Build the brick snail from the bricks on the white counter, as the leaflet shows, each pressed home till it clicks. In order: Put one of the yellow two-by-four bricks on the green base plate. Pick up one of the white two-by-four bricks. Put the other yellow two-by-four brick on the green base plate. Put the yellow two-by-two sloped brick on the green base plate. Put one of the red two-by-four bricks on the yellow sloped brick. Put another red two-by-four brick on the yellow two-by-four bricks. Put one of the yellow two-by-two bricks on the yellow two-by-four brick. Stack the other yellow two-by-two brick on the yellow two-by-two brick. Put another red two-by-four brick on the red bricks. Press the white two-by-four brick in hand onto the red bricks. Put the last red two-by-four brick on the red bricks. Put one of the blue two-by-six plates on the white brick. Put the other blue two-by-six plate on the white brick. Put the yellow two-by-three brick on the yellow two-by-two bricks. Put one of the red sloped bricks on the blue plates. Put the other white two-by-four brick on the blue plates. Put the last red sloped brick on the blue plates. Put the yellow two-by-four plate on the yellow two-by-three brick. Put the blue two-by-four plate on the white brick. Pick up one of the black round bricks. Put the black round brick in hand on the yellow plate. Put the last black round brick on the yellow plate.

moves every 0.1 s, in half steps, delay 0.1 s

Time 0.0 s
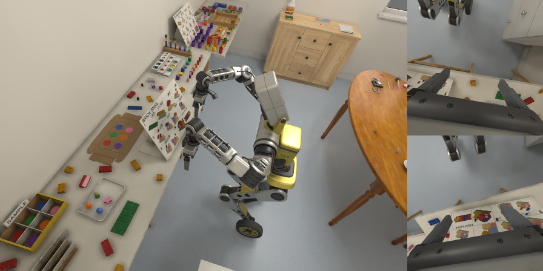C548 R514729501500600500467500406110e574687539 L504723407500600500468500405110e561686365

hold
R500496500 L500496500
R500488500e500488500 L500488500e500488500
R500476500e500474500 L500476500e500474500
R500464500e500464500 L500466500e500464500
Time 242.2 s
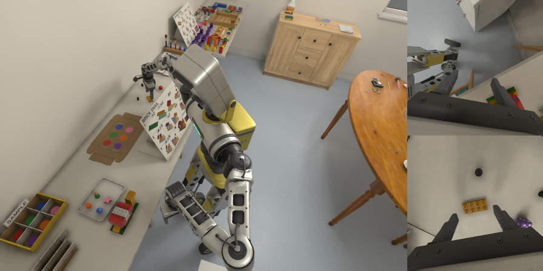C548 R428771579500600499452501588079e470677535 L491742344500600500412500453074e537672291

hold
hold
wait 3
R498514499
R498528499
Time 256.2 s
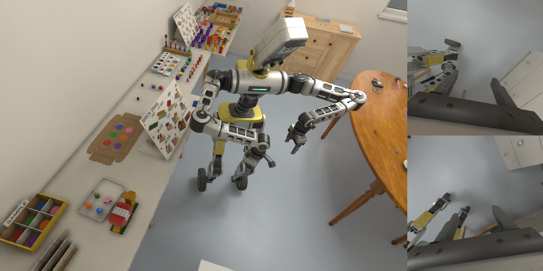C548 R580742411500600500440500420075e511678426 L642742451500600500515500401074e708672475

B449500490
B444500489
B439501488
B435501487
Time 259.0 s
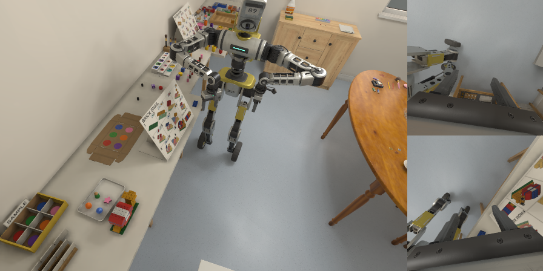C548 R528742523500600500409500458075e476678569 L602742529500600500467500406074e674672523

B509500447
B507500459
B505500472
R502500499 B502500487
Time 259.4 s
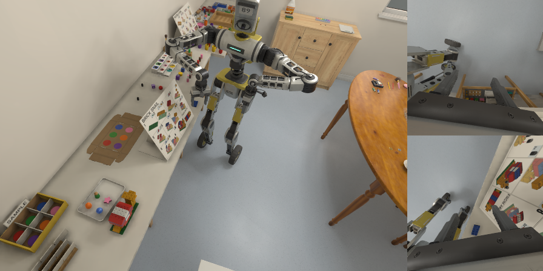C548 R513743529500600500404500471075e468678583 L587742524500600500453500412074e656672506

L503500501
hold
R502500499 L502500499
hold
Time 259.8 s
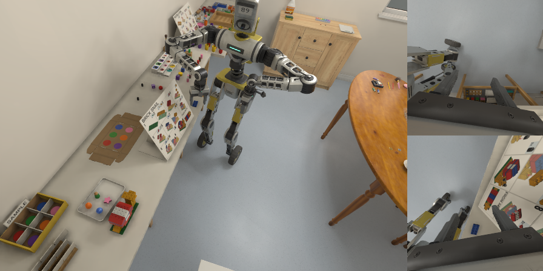C548 R513742529500600500404500473075e467678585 L586742524500600500452500412074e654672504

hold
hold
R502498518500500500460
R505496541500498500460 L498500501500500500505
R502494569500496500471 L488496508
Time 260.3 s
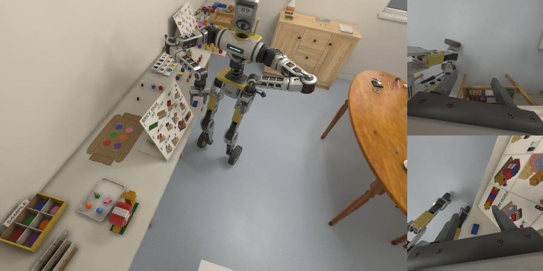C548 R513742531500600500404500473061e467678586 L586742524500600500452500412074e654672504

R500496595500492500500 L473492519
R489500613500488500500 L450490533500498500500
R476504619502484499500 L429490546500494500500
R456510616502482499500 L414494558500492500500
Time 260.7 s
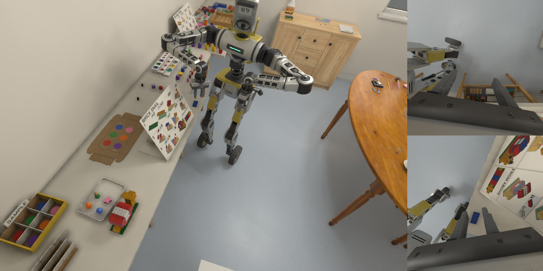C548 R512742550500600499406499467032e459677598 L580740528500600500453500412079e646671500

R439516609502480499500 L405496563500490500500e353496481
R422522595500480500500e477496642 L403498563500488500500e351496496
R409524581500482500500 L404500565501488502500
R398524567502482499500 L404504565501490502500
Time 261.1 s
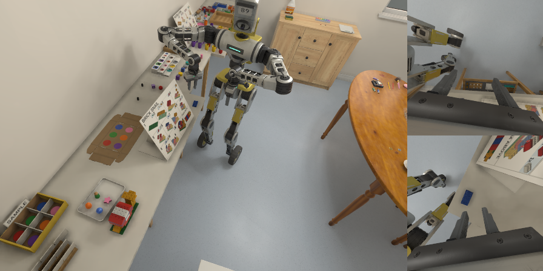C548 R500745573500600499411500454032e452677626 L561739541501600500459500409079e615670496

R393526560503480501500 L404508565501490502500
R387526554501480502500 L401512564501490502500
R386524550501482502500 L403518563500490500500
R385522548500482500500 L404526561500488500500e400516560
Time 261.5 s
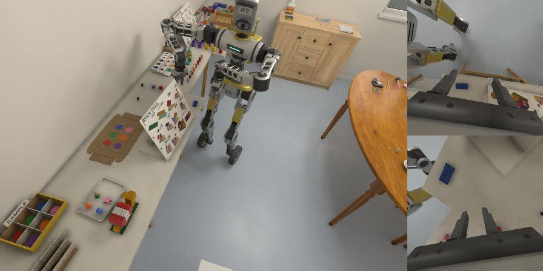C548 R477750586500600500419500442032e456677653 L539741555500600500467500406079e588674503

R385522546500480500500 L408538560501488502500
R384522544501480502500 L417554555499490503500
R385522542501480502500 L427570547499490503500
R385526540500480500500 L444584533501490502500
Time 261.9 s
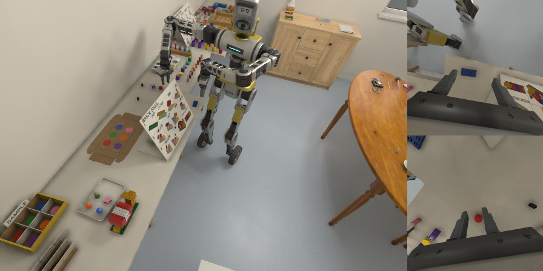C548 R452755596500600500427500431032e460677664 L520749568501600500475500403079e568679517

R385530540500480500500 L463590521501494502500
R388534543501480502500 L480578509501496502500
R393538546501482502500e485502473 L492558502
R406538546499486503500e486502471 L499536498
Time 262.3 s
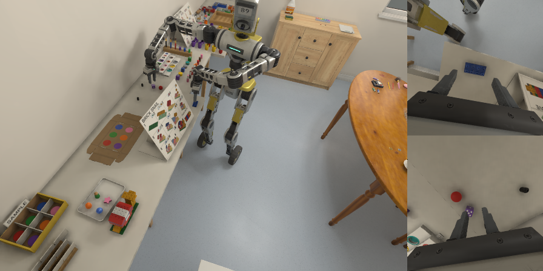C548 R427762606501600500438501422032e460677663 L511766574500600500481500402079e561691527

R423534540499490503500 L501518497
R450528533 L501508497
R471520522
R487514511
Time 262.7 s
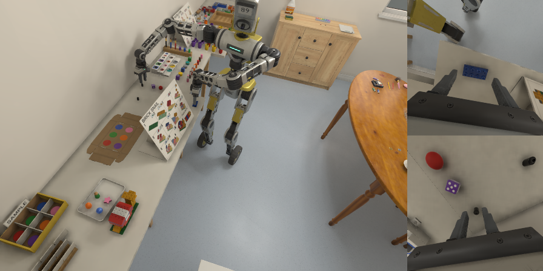C548 R410769615500600500444500417032e457679657 L511771574500600500481500402079e562693528

R496510501
R499506498
hold
hold
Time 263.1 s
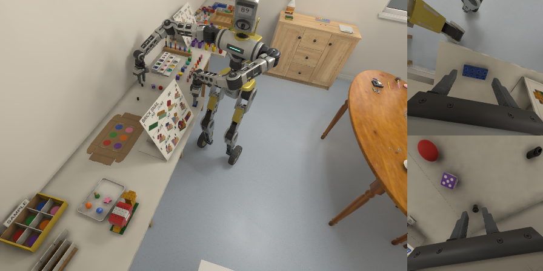C548 R408771616500600500444500417032e457680656 L511771574500600500481500402079e562693528

hold
R498514501 L498514501
R498526501 L494528500498498501500
R498528501 L496534501
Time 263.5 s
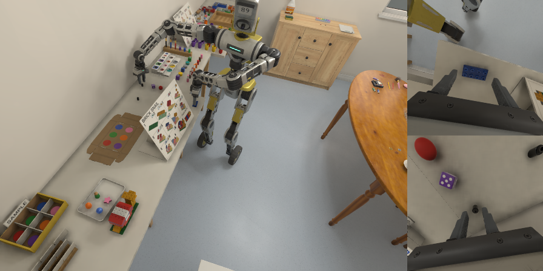C548 R408773616500600500444500417032e456680655 L511773574500600500481500402079e562694528

R500524500 L500534500500500500500
R500516500 L500524500e506526506
R500510500 L500514500e508524504
Le504512501
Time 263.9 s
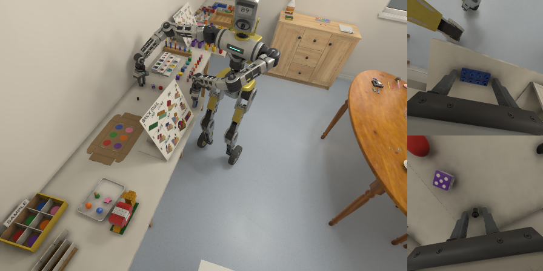C548 R408778616500600500444500417032e456682652 L510779574500600500482500402079e562699530

R500502500 L500500500
hold
R499500498500500500468 L500500500500500500460
L500500500500500500460
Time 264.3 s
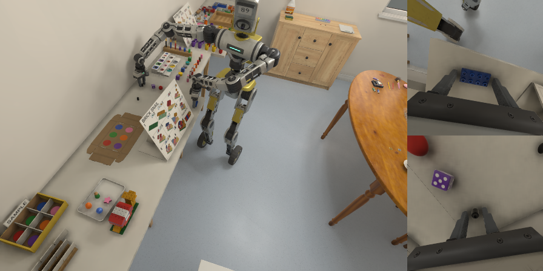C548 R408778616500600500444500417032e456682652 L510780574500600500482500402077e562700530

L500500500500500500460
L500500500500500500490
L500500500500500500490
L500500500500500500490
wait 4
R501482502 L500484500
R501458502 L499464498
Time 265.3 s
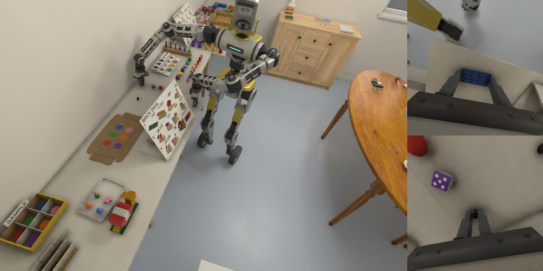C548 R408778616500600500444500417014e456682652 L510780574500600500482500402063e562700530

R500428500 L498438494
R501402497 L498418488
R501384497 L493404473
R501376496 L493398458
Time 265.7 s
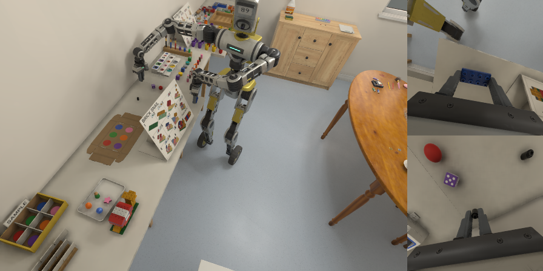C548 R408764616500600499444499417014e458678659 L510767573499600500482500402063e563694527

R502374493 L494408437e517444463
R504372492 L496422417
R505372490 L504440402
R506374485 L514458394
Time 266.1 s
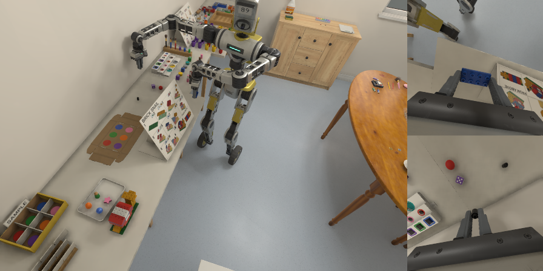C548 R408736615499600499444499417014e461675665 L508747560500600500482500402063e567683518

R508374479 L528472392
R510378472 L541484394
R517388456e481472454 L557492399e576488450
R522402440 L568498406e581490457
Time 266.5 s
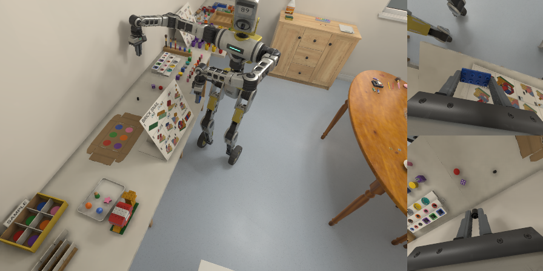C548 R410709611500600499444499417014e459672662 L514740536500600500482500402063e580679507

R528432425 L571504422e582492462
R533468420e484482446 L568508438
R525498435 L553510457
R517510455 L534510476
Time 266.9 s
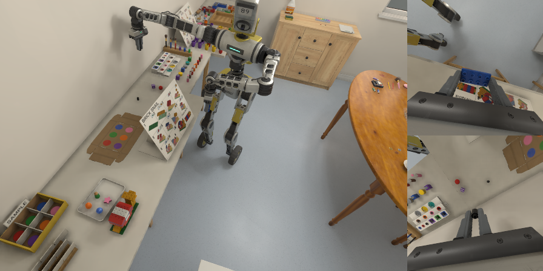C548 R416694596500600500443500417014e455667650 L529741519499600500482500402063e598677499

R508514480 L516512492
L503504497
L500500500
hold
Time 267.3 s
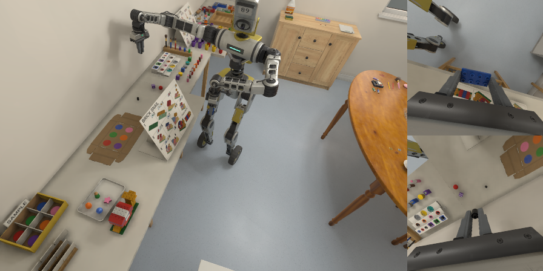C548 R418695590500600500444500417014e455666648 L533742516500600500482500402063e603677498

B500500501
B499500508
B496500521
R501500497 L502500499 B493500536
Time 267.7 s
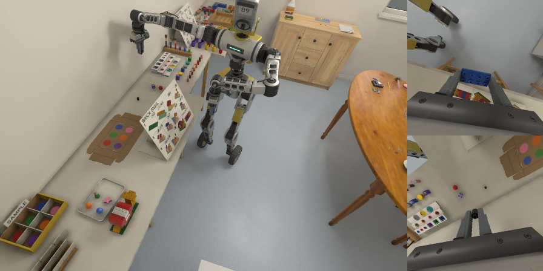C548 R419696588500600500445500417014e454666647 L535742515500600500483500401063e604677498

B491500549
R501500498 L502500499 B490499560
R500500498500498500500 L502500500 B488499568
R500500498 B488499572
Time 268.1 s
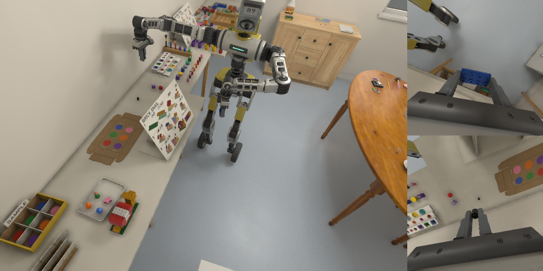C548 R426696566500600500459500409014e452666632 L553742513500600500499500400063e621677505

B488499572
B488499569
B489500562
B491500553
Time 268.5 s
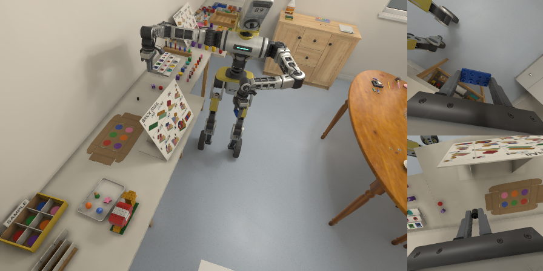C548 R442696539500600500480500402014e453666608 L577742514500600500520500402063e646677522

B493500542
R498500502 B495500528
L498500500 B498500513
R497500504 L496500499 B504500505
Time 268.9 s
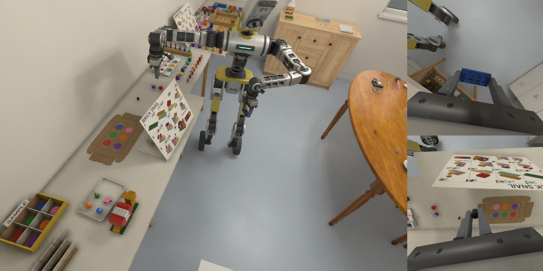C548 R452695527500600500491500400014e456666595 L589742517500600500531500405063e658677534

B514500506
B526500512
R501502494502500500500 B537500519
B546501524
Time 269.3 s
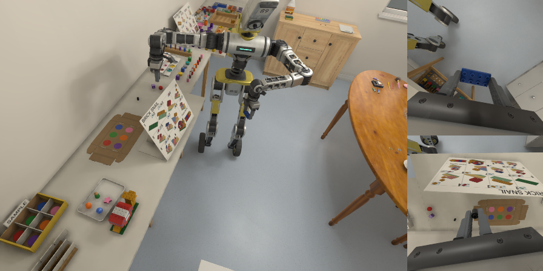C548 R454695516500600499494499400014e456666587 L591742510500600499534500406063e660677530

R501502496 B554501528
L502500499 B560502531
R501500496 B564502533
B565502534
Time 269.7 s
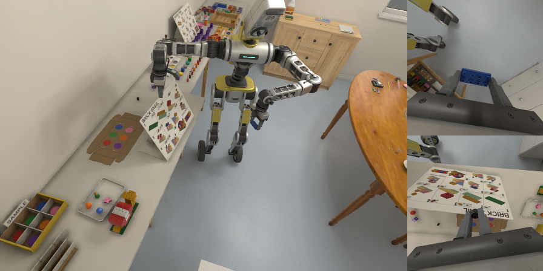C548 R463696480500600500502500400014e459666553 L600742486500600500542500409063e666677514

B564502533
B562502532
B557502530
B550501526
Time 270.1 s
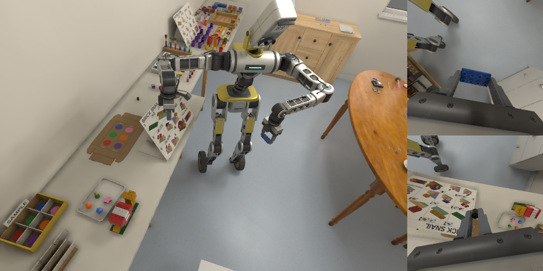C548 R477695441500600500512500401014e466666513 L613742461500600500551500414063e676677495

B542501522
B532501517
R498500504 L499500502 B521500511
B509500504
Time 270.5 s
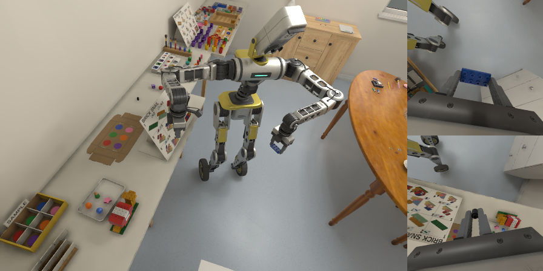C548 R488696417500600500519500402014e473666486 L623743446500600500556500417063e684677482

L496498503 B504500498
R498498504 B505500490
B512500481
B518499473
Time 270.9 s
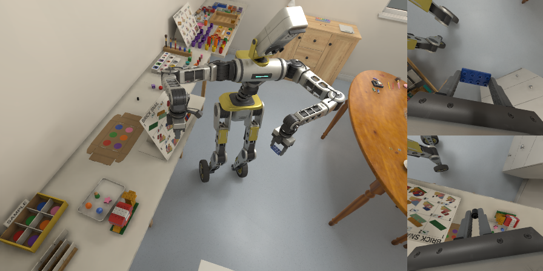C548 R486695417500600500517500401014e474666483 L621742443500600500554500416063e684677479

R498502499 B524499465
R497500501500502500500 L498500499 B529499458
B534499450
B537498444
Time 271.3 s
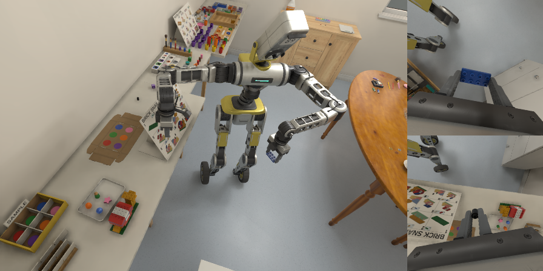C548 R474695419500600500505500400014e469666486 L611742429500600500545500411063e679677460

B541498438
R498502501 B545497433
B548497428
B550496424
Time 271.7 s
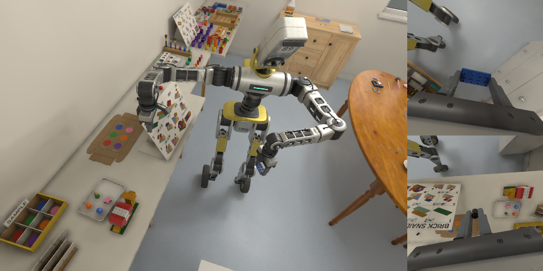C548 R454695425500600500485500401014e462666492 L590742408500600500527500404063e663677427

L498500500 B552496421
B553496419
B554496418
B554496418
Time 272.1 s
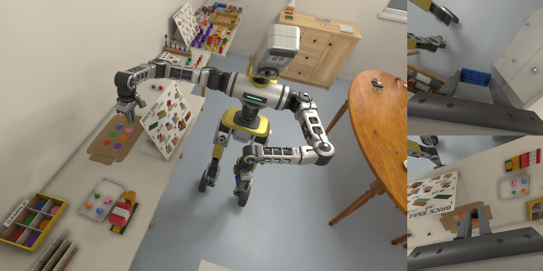C548 R431695438500600500462500407014e455666501 L559742389500600500503500400063e635677390

B554496418
B553496420
B552496422
B550496425
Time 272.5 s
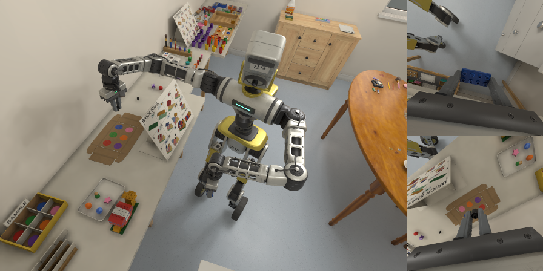C548 R412695457500600500441500420014e451666511 L524742378500600500478500402063e598677360

B547497428
B543497433
B540498439
B537498445
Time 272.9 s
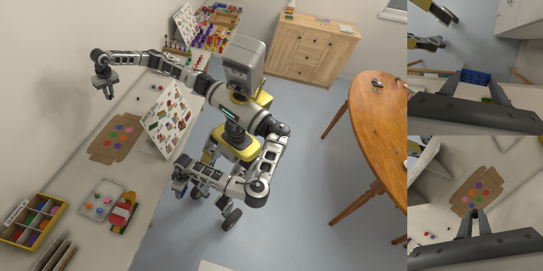C548 R399695477500600500425500434014e449666522 L492742376500600500458500409063e559677342

B532499451
B527499458
R502498499 L503498500 B522499466
B517499474
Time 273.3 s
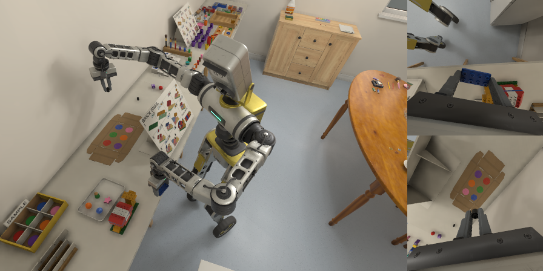C548 R393695491500600500416500445014e449666529 L471742378500600500445500416063e531677335

B512500482
R501500499 L501500499 B506500491
hold
hold
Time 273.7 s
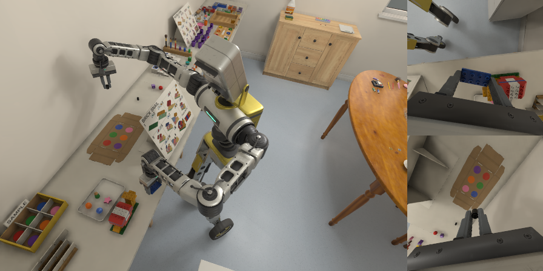C548 R391696495500600500414500449014e449666532 L464742379500600500442500419063e519677333

hold
hold
L486494491500506500500
L472488482500514500500
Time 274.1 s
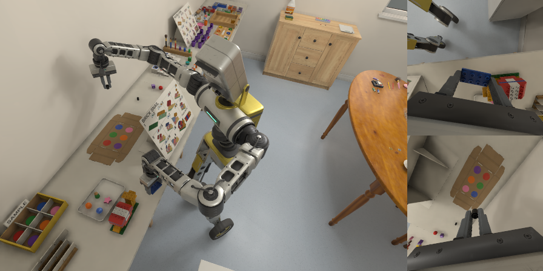C548 R392695495500600500414500449014e449666532 L464742379500600500441500419063e520677333

L460488475500528500500
L450490467500544500500
L440494463500558500500
L435498460499566501500
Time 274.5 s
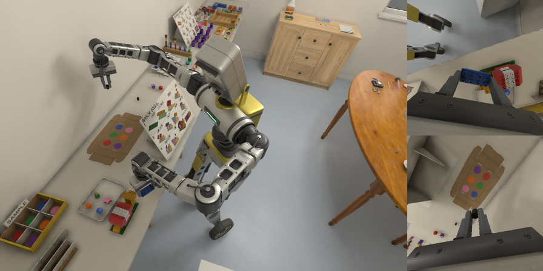C548 R392695495500600500414500449014e449666532 L455740372500600500423500437063e517677335

L432504457499568501500
L434506455499568501500
L434514455499568501500
L436522458500568503500
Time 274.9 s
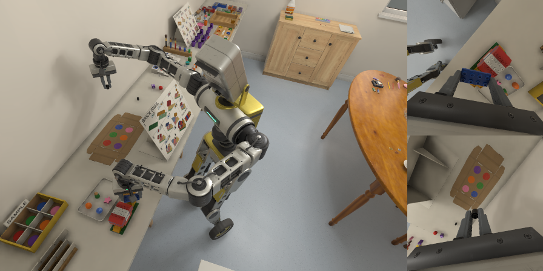C548 R392695495500600500414500449014e449666532 L440741363500600500402500482063e510678342

L446532466500562500500
L460538475499552501500
L475544485499536501500
L488544493499520501500
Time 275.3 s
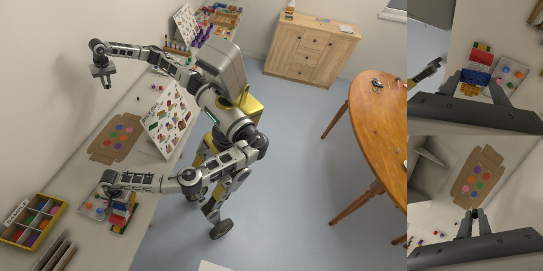C548 R392695495500600500414500449014e449666532 L430748356500600500403500524063e502683354

L494534497499508501500
L499518499
L500508500
hold
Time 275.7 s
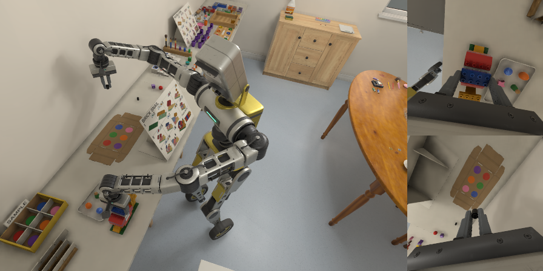C548 R392695495500600500414500449014e449666532 L429754356500600500404500530063e500687358

hold
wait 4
L499506499
L499512499500498500500
L499514501
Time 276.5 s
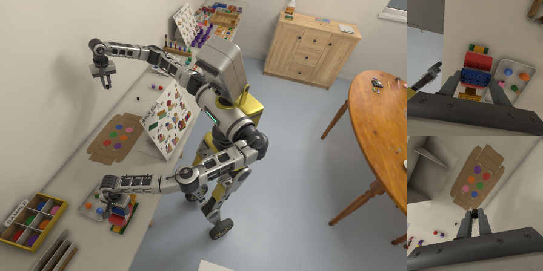C548 R392695495500600500414500449014e449666532 L429755356500600500404500529063e500687358

L499512501
L500508500
hold
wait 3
L503520500501500499500
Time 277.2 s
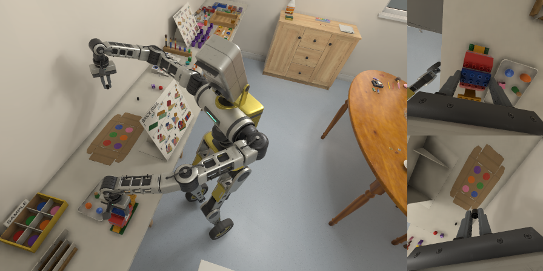C548 R392695495500600500414500449014e449666532 L429757356500600500404500529063e500688360

L506534500
L507538499
hold
L503518500
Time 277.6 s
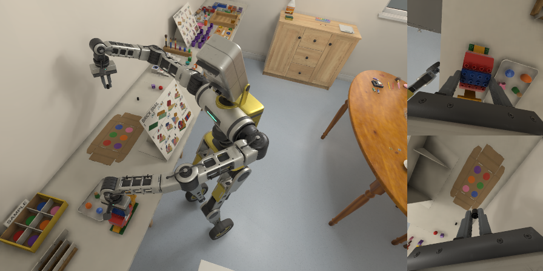C548 R392695496500600500414500449014e449666532 L429758356499600500404499529063e500689361

L500504500
L499502499
L500500500500500500500
hold
